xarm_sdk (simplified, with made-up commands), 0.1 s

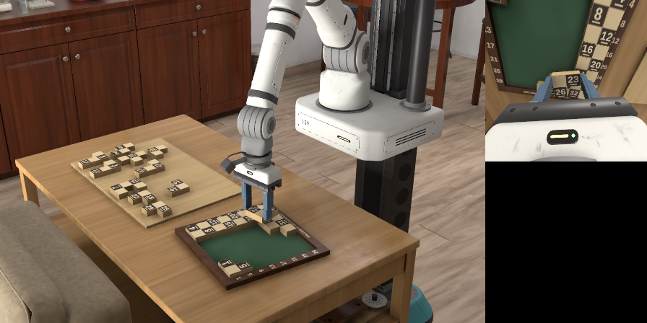R 549 208 61, -1 -1 -100, 14 -99 1, 54. Base. Camera 1389 1277 835, -54 -72 -43, -80 60 -2
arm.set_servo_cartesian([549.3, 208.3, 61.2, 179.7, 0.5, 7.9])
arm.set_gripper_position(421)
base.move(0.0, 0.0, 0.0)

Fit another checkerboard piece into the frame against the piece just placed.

arm.set_servo_cartesian([556.5, 239.9, 51.8, 179.8, 0.2, -5.3])
arm.set_gripper_position(345)
base.move(0.2, 0.0, 0.0)
